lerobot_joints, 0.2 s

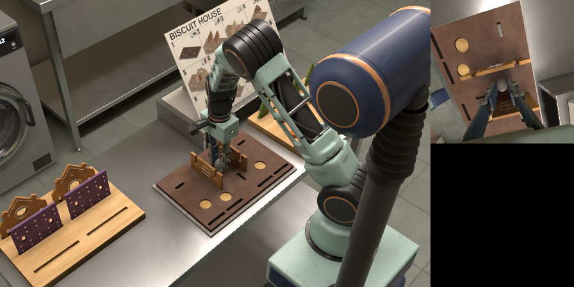R joints -15 39 -29 113 31 36 57, 475 -65 52, 0 0 -100, 100 -2 0, 27. Torso joints 412. Base. Camera -289 714 1196, 51 -50 -70, -71 -71 0
{"j1.pos": -15.1, "j2.pos": 38.8, "j3.pos": -28.9, "j4.pos": 113.1, "j5.pos": 31.4, "j6.pos": 35.7, "j7.pos": 56.6, "grip.pos": 19, "t1.pos": 411.9, "forward.pos": 0.0, "left.pos": 0.0, "turn_left.pos": 0.0}

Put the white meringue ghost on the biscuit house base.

{"j1.pos": -15.0, "j2.pos": 38.7, "j3.pos": -28.9, "j4.pos": 113.2, "j5.pos": 31.4, "j6.pos": 35.6, "j7.pos": 56.5, "grip.pos": 28, "t1.pos": 411.9, "forward.pos": 0.0, "left.pos": 0.0, "turn_left.pos": 0.0}
